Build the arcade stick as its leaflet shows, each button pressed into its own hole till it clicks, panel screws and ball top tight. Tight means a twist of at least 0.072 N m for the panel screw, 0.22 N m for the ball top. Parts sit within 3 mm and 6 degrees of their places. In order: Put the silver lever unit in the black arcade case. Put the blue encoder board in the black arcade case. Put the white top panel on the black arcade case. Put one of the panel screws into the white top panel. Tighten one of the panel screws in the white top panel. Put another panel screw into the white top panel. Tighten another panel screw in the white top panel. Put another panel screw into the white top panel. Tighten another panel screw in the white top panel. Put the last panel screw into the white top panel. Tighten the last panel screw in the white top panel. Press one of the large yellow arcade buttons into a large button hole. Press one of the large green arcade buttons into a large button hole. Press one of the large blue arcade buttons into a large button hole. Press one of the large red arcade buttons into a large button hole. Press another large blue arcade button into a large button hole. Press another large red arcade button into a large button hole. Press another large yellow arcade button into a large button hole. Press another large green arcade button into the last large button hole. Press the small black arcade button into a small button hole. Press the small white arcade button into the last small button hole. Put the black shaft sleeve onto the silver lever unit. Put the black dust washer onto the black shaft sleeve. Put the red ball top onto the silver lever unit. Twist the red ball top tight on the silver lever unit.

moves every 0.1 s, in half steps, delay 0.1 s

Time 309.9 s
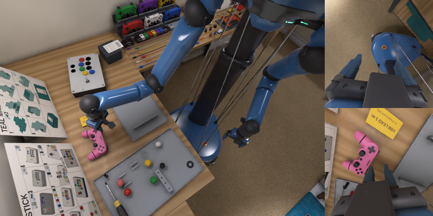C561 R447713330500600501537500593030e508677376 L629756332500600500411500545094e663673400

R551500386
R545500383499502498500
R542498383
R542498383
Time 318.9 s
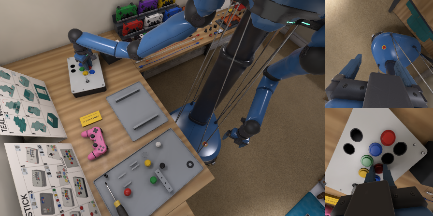C561 R406724435499600500539500592024e484665417 L629756332500600500411500545094e663673400

R502492499
hold
hold
R500492500500500500510
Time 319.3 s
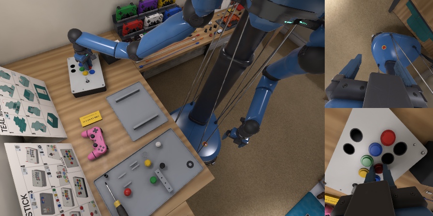C561 R406724435500600500539500592024e484666417 L628756332500600500411500545094e663673400

R500492500500500500506
hold
hold
hold
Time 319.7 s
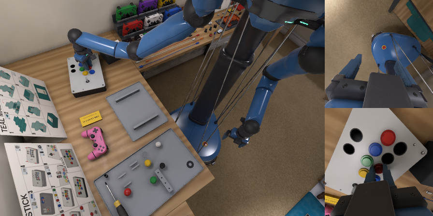C561 R406723435500600500539500592028e484665417 L629756332500600500411500545094e663673400

hold
R502500499
R500486500
R502468496
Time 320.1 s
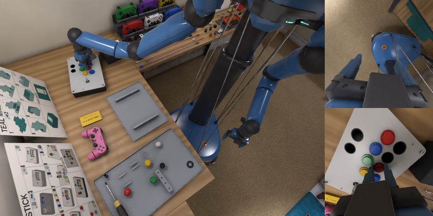C561 R406722435500600500539500592030e484665417 L629756332500600500411500545094e663673400

R518458475
R534458448500502500500
R549474422
R556492403
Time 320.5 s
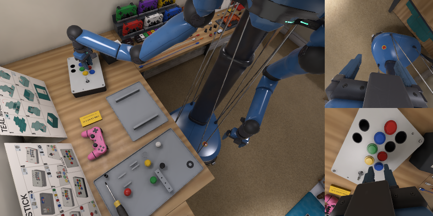C561 R411713427499600500540500592030e487669414 L629756332500600500411500545094e663673400

R555502391499502498500
R545502386
R532502384499502498500
R523502381
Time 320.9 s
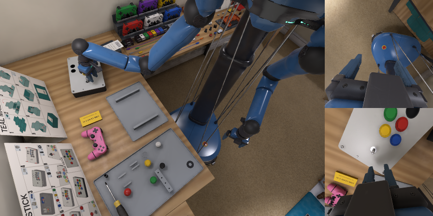C561 R421713403499600500541500591030e498677404 L629756332500600500411500545094e663673400

R520502378499502498500
R520502378
R524500380500502500500
R530498383
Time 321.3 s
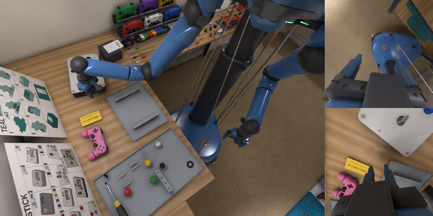C561 R426713377500600500542500591030e501678395 L629756332500600500411500545094e663673400

R538500387
R543500390
R549500391499502498500
R553498392
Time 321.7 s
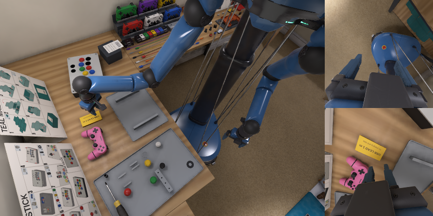C561 R435713352500600500543500590030e504678385 L629756332500600500411500545094e663673400

R560498397
R567500399498502501500
R572500402
R576500407
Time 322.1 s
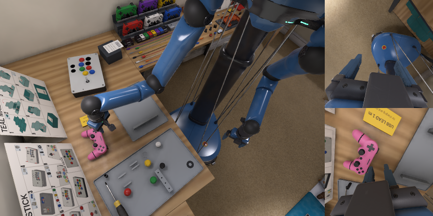C561 R449713329499600500544500590030e508678377 L629756332500600500411500545094e663673400

R581500413499502498500
R585500418
R592498423
R596498427
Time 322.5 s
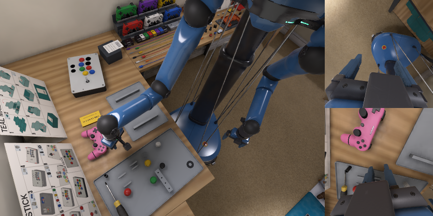C561 R467713309500600500545500589030e515678369 L629756332500600500411500545094e663673400

R599500435500502500500
R603500439
R608500445499502498500
R603504455
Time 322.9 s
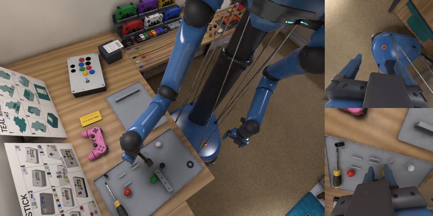C561 R490713295499600500546500589030e523678364 L629756332500600500411500545094e663673400

R570530483
R535554510
R510556515
R501544507
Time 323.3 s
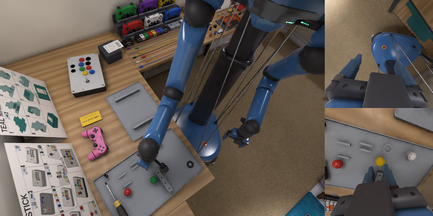C561 R503721293500600500547500588030e530680365 L629756332500600500411500545094e663673400

R498524501
hold
hold
hold
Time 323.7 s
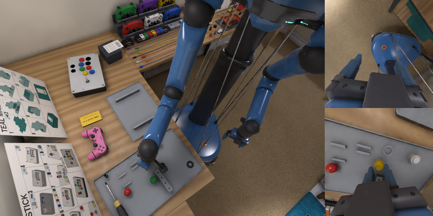C561 R503726293500600500547500588030e530681367 L629756332500600500411500545094e663673400

hold
hold
hold
hold
hold
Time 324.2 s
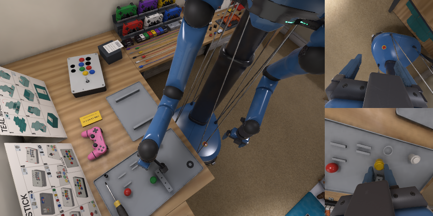C561 R503726293500600500547500588030e530681367 L629756332500600500411500545094e663673400

R501508502
R503518503
R503520503
R500518500
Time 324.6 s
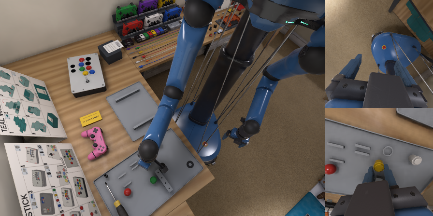C561 R503728293500600500547500588030e531681367 L629756332500600500411500545094e663673400

hold
R500502500
hold
R501500502500500500485
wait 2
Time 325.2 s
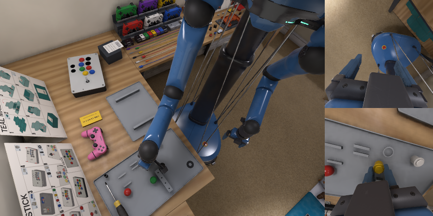C561 R503730293500600500547500588030e531681368 L629756332500600500411500545094e663673400

hold
hold
hold
R498492501
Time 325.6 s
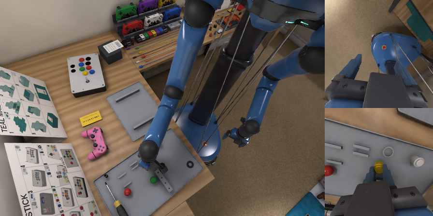C561 R503730293500600500547500588023e531681368 L629756332500600500411500545094e663673400

R500478500
R499454498
R499426496
R492416478
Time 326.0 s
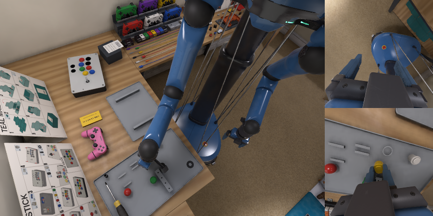C561 R503725293500600500547500588024e531681367 L629756332500600500411500545094e663673400

R480424446
R474444433
R480464446
R487480469
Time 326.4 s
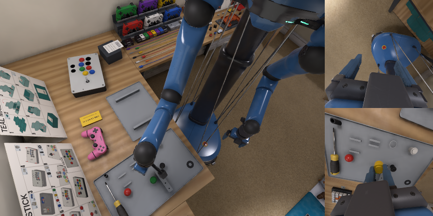C561 R499709284500600500547500588023e526674355 L629756332500600500411500545094e663673400

R495490488
hold
hold
hold
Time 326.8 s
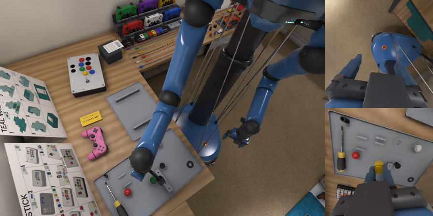C561 R498706280500600500547500588023e525671351 L629756332500600500411500545094e663673400

hold
hold
R500502500
hold
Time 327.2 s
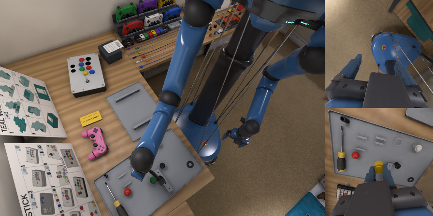C561 R498706280500600500547500588023e525671351 L629756332500600500411500545094e663673400

hold
hold
R484498509500504500500
R463498518501506502500
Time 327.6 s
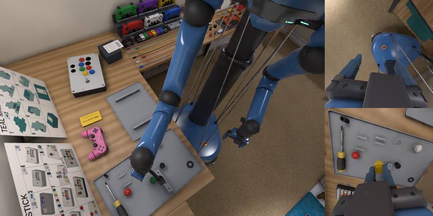C561 R498707280500600500547500588023e525671351 L629756332500600500411500545094e663673400

R432500534500508500500
R408500549500512500500
R396500559500514500500
R394500563501512502500
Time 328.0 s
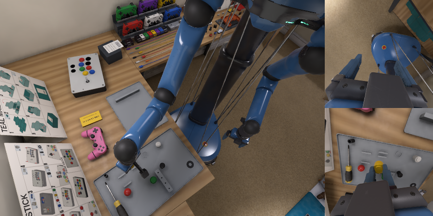C561 R481706288500600500554500584023e519671355 L629756332500600500411500545094e663673400

R398500568501512502500
R403498574500512503500
R407498582498512501500
R409498585500512500500
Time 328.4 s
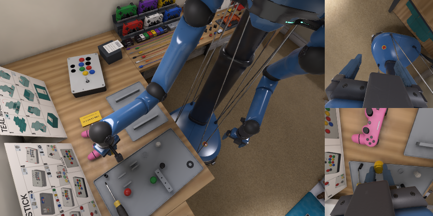C561 R459706304499600500561501579023e510671361 L629756332500600500411500545094e663673400

R415500588501510502500
R418500593501510502500
R425500597500510500500
R431498601500510500500
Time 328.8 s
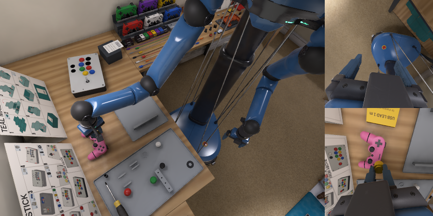C561 R440706324499600500568501574023e502672369 L629756332500600500411500545094e663673400

R434498605501510502500
R440498608501510502500
R448500612502510499500
R453500615502510499500
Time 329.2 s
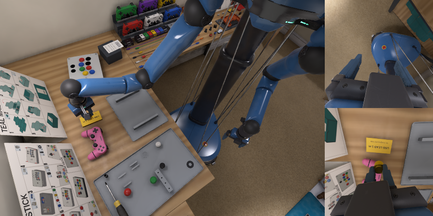C561 R426706348499600500573501568023e496672379 L629756332500600500411500545094e663673400

R459498616501510502500
R463498618501510502500
R470500620500510500500
R476500620500512500500
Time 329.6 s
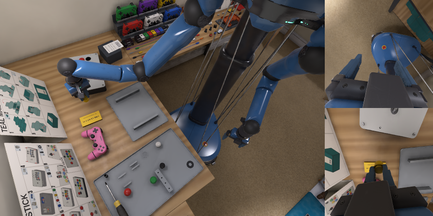C561 R417706374500600500578500563023e492672389 L629756332500600500411500545094e663673400

R483500622501512502500
R488498622503512500500
R494498623502512499500
R497498623500514500500
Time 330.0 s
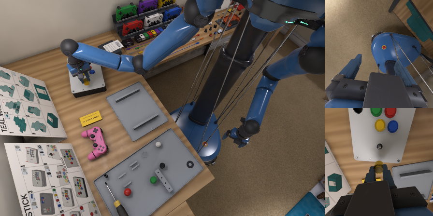C561 R413706401500600500583500555023e490671401 L629756332500600500411500545094e663673400

R494500623501514502500
R488500622501514502500
R470500617500514500500
R457504607502514499500
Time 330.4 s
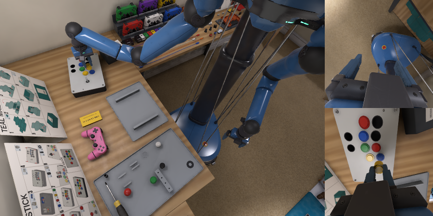C561 R411706428499600500589501546023e488669412 L629756332500600500411500545094e663673400

R461522580503510500500
R472540550501506502500
R485544523
R494538505
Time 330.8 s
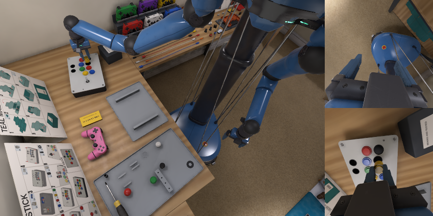C561 R404713444500600500592500540023e480661421 L629756332500600500411500545094e663673400

R497522497
hold
hold
hold
R500500500
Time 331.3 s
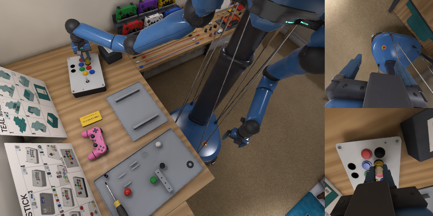C561 R403717444500600500592500540023e480660422 L629756332500600500411500545094e663673400

R500502500
R500506500
R500510500
R500520500
R500528500
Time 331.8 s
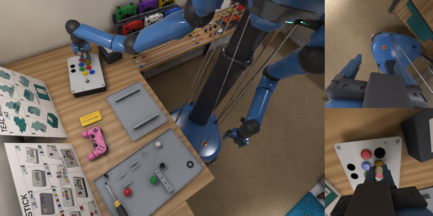C561 R403718444500600500592500540023e480660422 L629756332500600500411500545094e663673400

R500528500
R500524500
R500520500
R500520500
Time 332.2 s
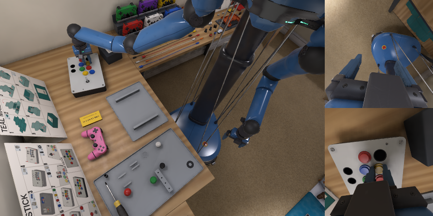C561 R403724444500600500592500540023e480660422 L629756332500600500411500545094e663673400

hold
R500518500499500498500
R502506499
R502496499
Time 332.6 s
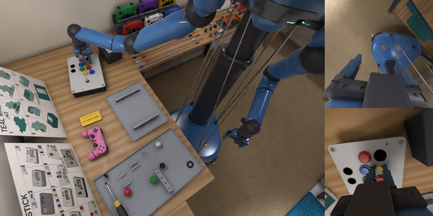C561 R403724444499600500592500540024e479659422 L629756332500600500411500545094e663673400

R502492499
hold
R500492500
hold
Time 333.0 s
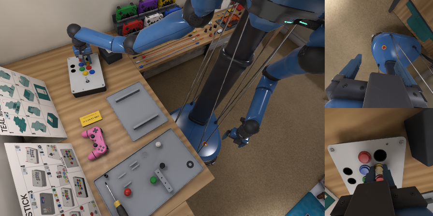C561 R403724444500600500592500540024e480660422 L628756332500600500411500545094e663673400

R500492500500500500510
R500492500500500500506
hold
hold
hold
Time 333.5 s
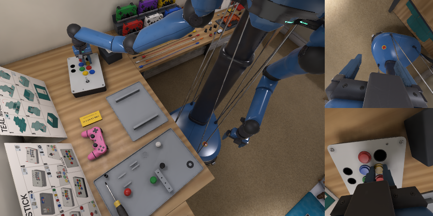C561 R403724444500600500592500540024e480660422 L629756332500600500411500545094e663673400

hold
R502500499
R502484499
R503468495500498500500
